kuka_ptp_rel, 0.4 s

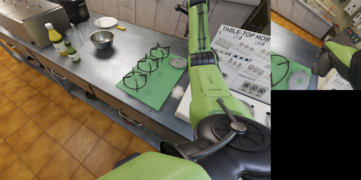R joints 61 42 54 -89 33, 588 -614 191, 0 1 -100, 41 -91 -1, 7, tips 18 31 107, 18 63 108, 7 44 74, -10 40 66. Torso joints 706. Base. Head -26 54. Camera 115 -32 571, 52 -25 -81, -44 -90 0

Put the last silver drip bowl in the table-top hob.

PTP_REL {A1 -7.63, A2 0.77, A3 -1.06, A4 3.95, A5 9.64}
GRIP(8.6)
SET_index({index_x -0.2, index_y 1.1, index_z 0.1})
